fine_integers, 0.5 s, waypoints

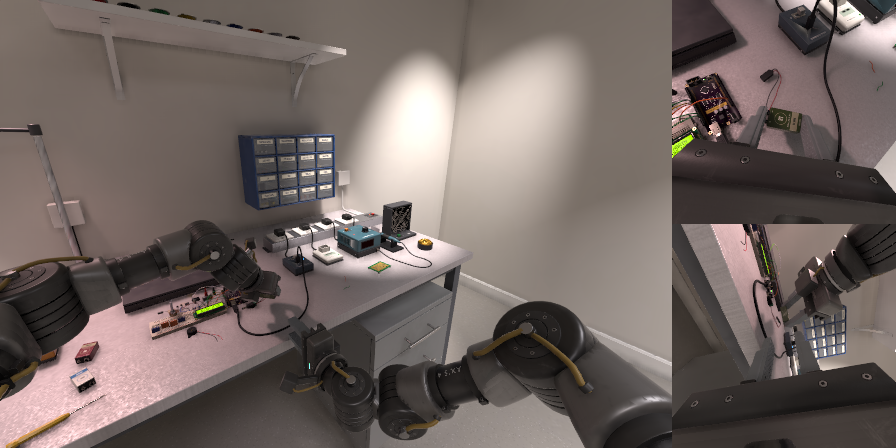R 639 185 788, 71 71 0, 0 0 100, 29. L 763 297 800, 71 0 -71, -3 -100 -3, 47. Camera 142 15 1219, 93 14 -33, 15 -99 0
63859,18473,78796,7311,17580,17656,2934,76327,29661,79956,-28869,623,-11982,4663

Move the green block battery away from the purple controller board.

63874,18447,78771,7318,17583,17651,2934,73874,26382,77040,-27490,-3728,-11363,6157
